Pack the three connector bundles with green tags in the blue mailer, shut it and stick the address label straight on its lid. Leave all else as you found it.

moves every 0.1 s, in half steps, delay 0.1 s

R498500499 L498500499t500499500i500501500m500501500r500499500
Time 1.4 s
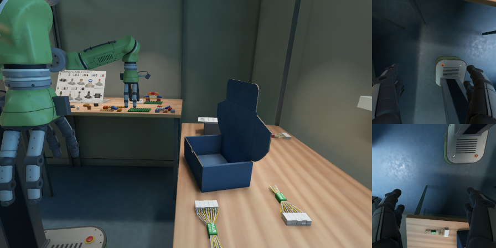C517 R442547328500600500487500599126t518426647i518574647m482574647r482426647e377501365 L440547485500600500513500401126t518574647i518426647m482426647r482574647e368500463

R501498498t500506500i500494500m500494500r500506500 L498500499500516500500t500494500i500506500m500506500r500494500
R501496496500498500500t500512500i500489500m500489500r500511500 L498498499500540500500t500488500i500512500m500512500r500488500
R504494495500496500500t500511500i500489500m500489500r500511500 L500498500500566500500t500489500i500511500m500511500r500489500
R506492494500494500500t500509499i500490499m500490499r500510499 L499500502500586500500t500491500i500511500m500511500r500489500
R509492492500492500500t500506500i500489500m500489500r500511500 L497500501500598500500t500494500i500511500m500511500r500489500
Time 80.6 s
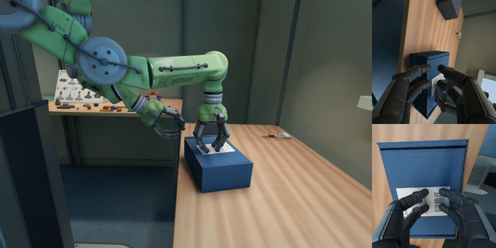C517 R526566400503600501403503477019t518482646i518518646m482518646r482482646e458500361 L498558419578559521557419514013t518514646i518486647m482485646r482514647e396506459

R499460492t500480500i500520500m500519500r500484500 L490480512504500489500t500514500i500486500m500486500r500514500
R502436468m500516499r500485499 L482470519505500483500t500516500i500483500m500483501r500517500
R498426443t500493499i500508499m500508499r500491499 L478462523506500477500t500513500i500486500m500487501r500514500
R499426427i500502500r500496500 L476458524506500475500m500492500
R501432425t500501500 L480460523506500477500
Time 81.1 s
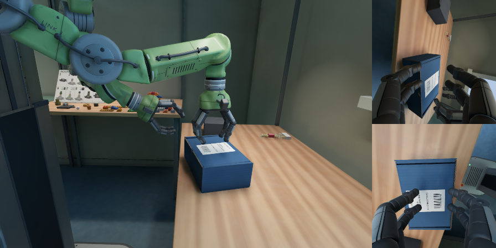C517 R526553392503600501403503477057t519463646i518536646m482536646r482464646e456499358 L495551424585547523545411511052t518534647i518466647m482466647r482534647e393503465

R501442433 L484468520505500481500
R503456450 L489478514503500484500
R501476472 L492488509
hold
hold
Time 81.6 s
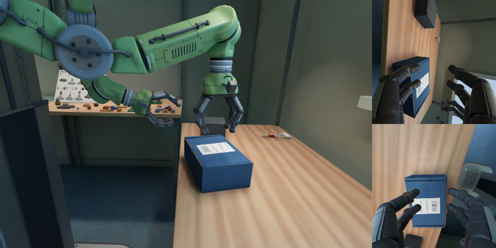C517 R527542379503600501403503478057t519464646i518536647m482536646r482464646e455496352 L493544428591535524534406508056t518536647i518464647m482464647r482536647e392500472

hold
hold
hold
L499498496
L497498495
hold
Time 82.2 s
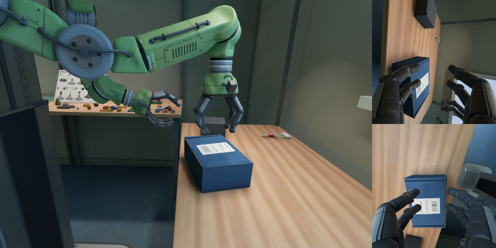C517 R527542380502600501403503477056t519464646i518536647m482536646r482464646e455496352 L493544428591535524534406508056t518536647i518464647m482464646r482536647e392500472

hold
hold
hold
hold
hold
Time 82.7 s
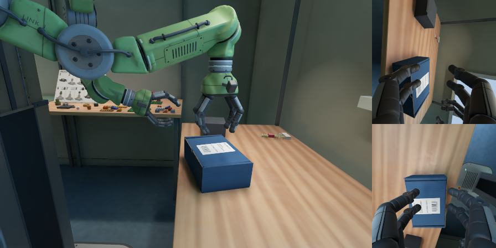C517 R527542380502600501403503477056t519464646i518536647m482536646r482464646e455496352 L492544428591535524534406508056t518536647i518464647m482464646r482536647e392500473

hold
hold
hold
hold
hold
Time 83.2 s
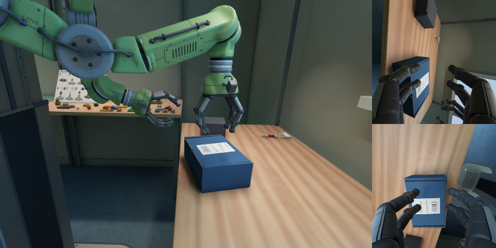C517 R527542380502600501403503477056t519464646i518536647m482536646r482464646e455496352 L492544428591535524534406508056t518536647i518464647m482464646r482536647e392500473

done
